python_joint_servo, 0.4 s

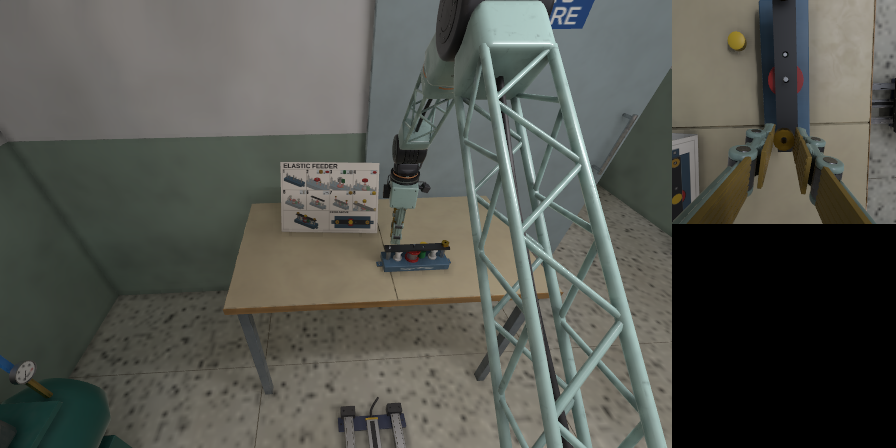R joints 4 51 93 -1 36 -83, 879 -62 946, 1 -1 -100, -99 17 -1, 26. Torso joints 230. Camera 65 205 1670, 78 -5 -63, -6 -100 0
arm.servo_j([0.070, 0.886, 1.615, -0.015, 0.633, -1.457])
arm.gripper.move(0.026)
torso.move(0.230)

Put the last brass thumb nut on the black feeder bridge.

arm.servo_j([0.052, 0.895, 1.629, 0.001, 0.613, -1.623])
arm.gripper.move(0.000)
